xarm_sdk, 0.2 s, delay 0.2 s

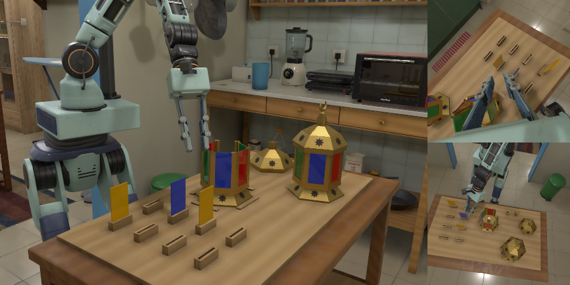R 521 89 201, 46 -15 -87, -34 -94 -1, 28. Camera 1311 -483 480, -75 60 -28, 62 79 2
arm.set_servo_cartesian([520.8, 89.2, 201.0, -179.2, -29.2, -20.2])
arm.set_gripper_position(172)

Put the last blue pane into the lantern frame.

arm.set_servo_cartesian([521.3, 66.2, 196.1, -179.3, -28.9, -38.0])
